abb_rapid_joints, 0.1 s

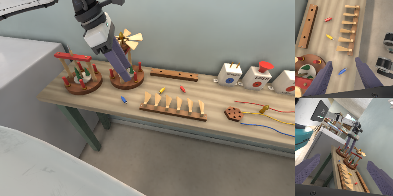R joints -6 51 34 108 -37 94 -85, 327 -279 264, 8 99 -7, 90 -4 43, 128. L joints 114 68 -101 110 -71 78 -18, 453 253 182, 18 -31 -93, -87 -50 0, 63. Torso joints 260. Base. Head 24 49. Camera 141 32 467, 60 27 -75, 41 -91 0
T_ROB_R: MoveAbsJ [-6.0,51.2,33.5,107.5,-37.4,93.7,-84.7], vmax, fine, tool0;
T_ROB_R: g_MoveTo 128.0;
T_ROB_L: MoveAbsJ [114.3,67.7,-100.6,110.4,-71.0,77.7,-17.7], vmax, fine, tool0;
T_ROB_L: g_MoveTo 62.8;
Set_torso [260.2];
Set_base [0.0,0.0,0.0];
Set_head [24.4,48.7];

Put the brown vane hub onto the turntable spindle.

T_ROB_L: MoveAbsJ [112.1,64.5,-100.0,116.4,-75.5,69.5,-4.3], vmax, fine, tool0;
T_ROB_L: g_MoveTo 68.8;
Set_base [0.0,-0.1,0.0];
